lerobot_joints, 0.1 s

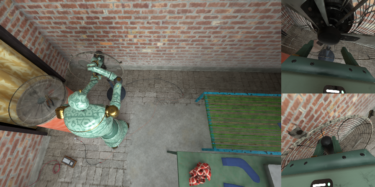R joints 97 10 -69 83 64 -117 -43, 654 -62 1286, 88 -19 -44, -40 -80 -44, 26. L joints 47 3 -45 92 23 -106 -103, 614 60 1024, 79 12 -60, 7 -99 -10, 92. Torso joints 373. Base. Camera -260 -539 2359, 40 3 -91, -1 -100 -4
{"right_j1.pos": 96.9, "right_j2.pos": 10.3, "right_j3.pos": -68.6, "right_j4.pos": 83.3, "right_j5.pos": 64.3, "right_j6.pos": -117.5, "right_j7.pos": -42.5, "right_grip.pos": 24, "left_j1.pos": 47.4, "left_j2.pos": 3.1, "left_j3.pos": -45.0, "left_j4.pos": 92.2, "left_j5.pos": 23.2, "left_j6.pos": -106.0, "left_j7.pos": -102.7, "left_grip.pos": 83, "t1.pos": 372.7, "forward.pos": 0.0, "left.pos": 0.0, "turn_left.pos": 0.0}

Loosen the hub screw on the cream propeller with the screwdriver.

{"right_j1.pos": 96.9, "right_j2.pos": 10.2, "right_j3.pos": -68.6, "right_j4.pos": 83.2, "right_j5.pos": 64.3, "right_j6.pos": -117.4, "right_j7.pos": -42.6, "right_grip.pos": 0, "left_j1.pos": 49.5, "left_j2.pos": 2.3, "left_j3.pos": -43.2, "left_j4.pos": 88.3, "left_j5.pos": 26.5, "left_j6.pos": -105.7, "left_j7.pos": -104.5, "left_grip.pos": 83, "t1.pos": 372.7, "forward.pos": 0.0, "left.pos": 0.0, "turn_left.pos": 0.0}
